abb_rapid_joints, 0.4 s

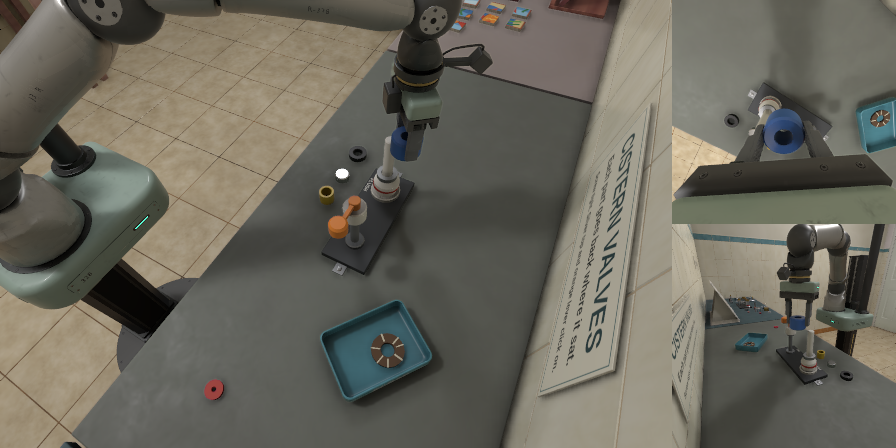R joints -47 53 -20 51 17 78 -7, 575 422 200, 0 1 -100, 61 -79 0, 53. Torso joints 526. Camera 712 -33 646, -30 46 -83, 87 49 -4
MoveAbsJ [-46.9,52.6,-20.3,51.0,16.6,78.4,-6.9], vmax, fine, tool0;
g_MoveTo 52.8;
Set_torso [525.8];

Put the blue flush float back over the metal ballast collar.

MoveAbsJ [-51.1,49.6,-20.1,56.2,15.9,76.4,-3.8], vmax, fine, tool0;
g_MoveTo 42.8;
